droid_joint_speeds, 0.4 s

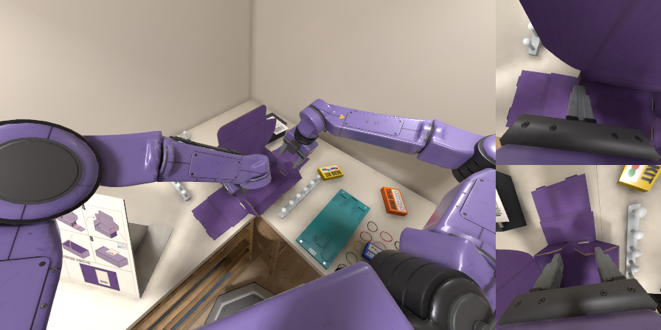R joints 123 71 54 113 71 82 82, 500 -309 99, 21 9 -97, -89 -40 -23, 60. L joints 127 -16 53 92 78 76 102, 475 -72 78, 50 23 -84, 42 -91 0, 0. Torso joints 680. Base. Head -18 50. Camera 121 -24 592, 61 -20 -77, -31 -95 0

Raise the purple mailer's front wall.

[-0.18, -0.42, 0.05, -0.41, 0.19, 0.00, -0.07, 0.36, 0.00, 0.00, 0.00, 0.00, 0.00, 0.00, 0.00, 1.00, 0.000, 0.000, 0.000, 0.000, 0.00, 0.00]
